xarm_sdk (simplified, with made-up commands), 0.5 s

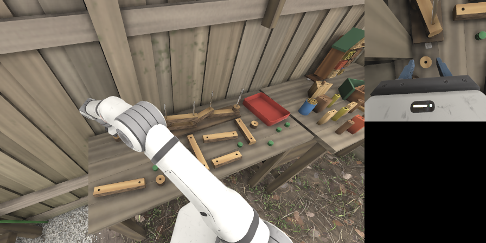R 394 570 82, 26 -33 -91, -79 -61 0, 58. Base. Head 16 48. Camera -1 172 713, 64 18 -74, 27 -96 0
arm.set_servo_cartesian([393.6, 570.3, 82.4, -179.9, -25.0, -52.5])
arm.set_gripper_position(446)
base.move(0.0, 0.0, 0.0)
head.move(15.8, 48.0)

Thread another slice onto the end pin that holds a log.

arm.set_servo_cartesian([393.8, 570.8, 29.6, -179.9, -25.0, -52.5])
arm.set_gripper_position(416)
base.move(0.1, 0.0, 0.0)
head.move(15.7, 48.0)
